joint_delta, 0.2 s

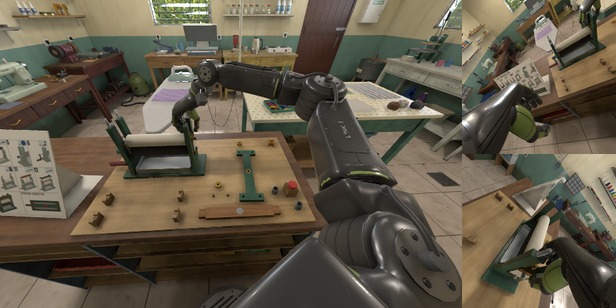R joints 107 42 -100 78 110 -58 -26, 595 -180 208, 10 -8 -99, 55 84 -1, 34, tips 15 22 124, 21 72 126, 4 72 125, -13 72 122, -28 74 109. L joints 82 74 -27 118 97 -107 28, 353 330 342, 0 0 -100, -97 26 0, 44, tips 15 -18 124, 21 -76 126, 4 -77 125, -13 -77 122, -28 -79 109. Torso joints 432. Base. Head -33 42. Camera 93 -45 528, 62 -40 -67, -54 -84 0

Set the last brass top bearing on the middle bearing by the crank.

R522491517480510464499510t500495500i500505500m500505500r500505500l500505500 Lt500500500r500500500l500500500 B500500500
